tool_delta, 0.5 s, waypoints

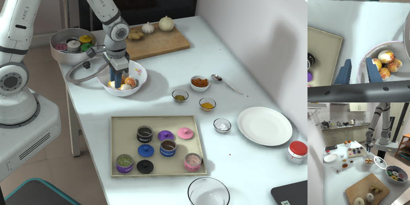R -72 960 1155, 0 100 1, -47 -1 88, 30. Base. Camera 1086, 5 67 74, 100 -7 0

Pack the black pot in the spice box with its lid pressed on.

R520297503501500500500 B500500500
